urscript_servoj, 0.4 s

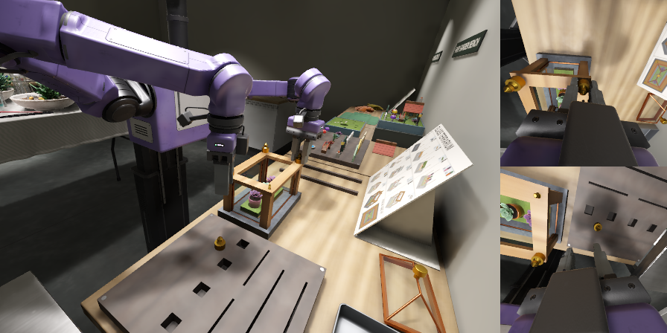R joints 142 54 45 121 -37 -92 53, 424 -224 143, 0 1 -100, 44 -90 -1, 37. L joints 93 30 95 97 -46 -119 -167, 487 67 127, 0 0 -100, 100 -9 0, 24. Torso joints 748. Base. Camera 689 -560 392, -47 77 -43, 84 54 7
servoj([2.4863, 0.9459, 0.7842, 2.1064, -0.6499, -1.6099, 0.9259]) # right
rq_move(153) # right
servoj([1.6287, 0.5172, 1.6655, 1.7006, -0.8000, -2.0801, -2.9091]) # left
rq_move(191) # left
set_torso([0.748])
set_base([0.000, 0.000, 0.0000])

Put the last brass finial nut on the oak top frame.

servoj([2.2380, 1.0825, 0.9214, 2.0681, -0.8300, -1.6638, -0.1758]) # right
servoj([1.6286, 0.5156, 1.6668, 1.7008, -0.7981, -2.0812, -2.9145]) # left
rq_move(254) # left
set_base([0.000, 0.000, -0.0002])
